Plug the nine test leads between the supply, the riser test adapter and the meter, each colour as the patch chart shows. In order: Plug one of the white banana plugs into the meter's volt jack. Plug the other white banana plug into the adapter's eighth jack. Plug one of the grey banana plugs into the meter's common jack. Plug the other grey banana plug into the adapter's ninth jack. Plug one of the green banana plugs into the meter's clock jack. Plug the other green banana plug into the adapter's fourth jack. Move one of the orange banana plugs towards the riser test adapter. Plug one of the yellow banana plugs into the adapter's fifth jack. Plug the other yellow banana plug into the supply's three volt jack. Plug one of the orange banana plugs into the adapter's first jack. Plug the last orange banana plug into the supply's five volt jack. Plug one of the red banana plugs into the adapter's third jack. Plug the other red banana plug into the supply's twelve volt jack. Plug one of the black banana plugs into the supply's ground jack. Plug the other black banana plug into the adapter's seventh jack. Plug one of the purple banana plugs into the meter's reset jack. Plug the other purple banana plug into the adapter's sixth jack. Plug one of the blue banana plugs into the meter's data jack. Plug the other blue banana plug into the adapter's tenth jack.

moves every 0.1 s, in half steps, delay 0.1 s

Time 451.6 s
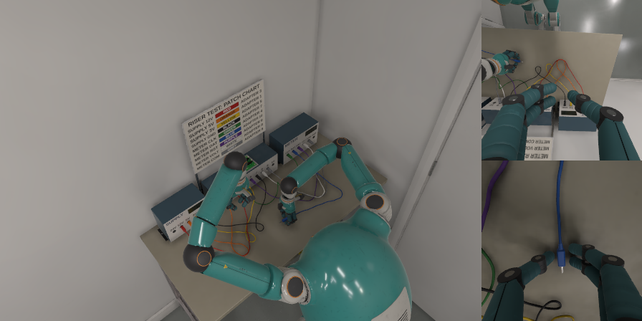C547 R523857482498600499548500412019t500482645i512518646m488517646e585792526 L475767441496600506421500439016t500517645i512484646m488483647e448741377

Rt500504500i500496500m500495500
Rt500504500m500496500
Rm500495500
Rt500504501i500497501m500498500
Rt500499500i500497501m500501500
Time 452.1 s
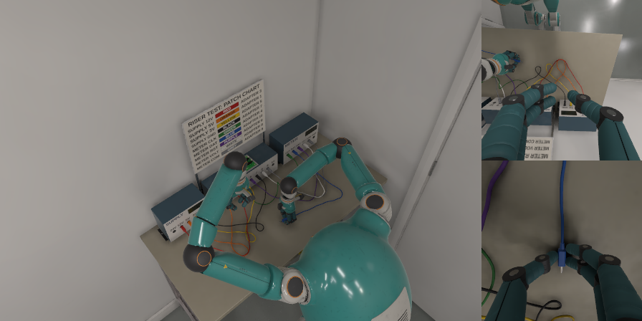C547 R523857482498600499548500412010t500486645i512514646m488512647e585792526 L475767441496600506421500439016t500517645i512484646m488483647e448741377

Ri500499501m500501500
Rt500510495i500494497m500491496
Rt500521490i500487494m500483493
Rt500528485i500481491m500478490
Rt500526486
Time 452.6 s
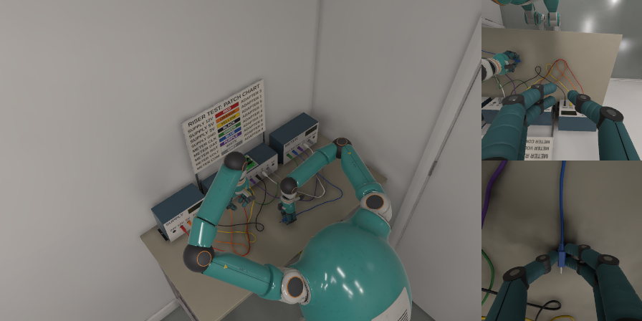C547 R523858482498600499548500412006t500488644i512512645m488511646e585792526 L475767441496600506421500439016t500517645i512484646m488483647e448741377

hold
Rt500524486i500481491
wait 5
R500490502
R500462502
R500432502t500522489i500482493m500480491e506454498
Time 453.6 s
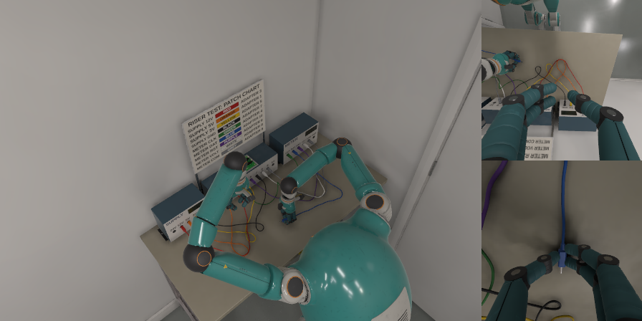C547 R523857482498600498548500412005t500489644i512512645m488511646e585792526 L475767441496600506421500439016t500517645i512484646m488483647e448741377

R500410504500504500500t500516492i500487495m500485493
R501416524500518500500
R503444556500540498500t500518491i500485494m500484493
R504472578500554498500t500517492i500486494
R502488586500560500500
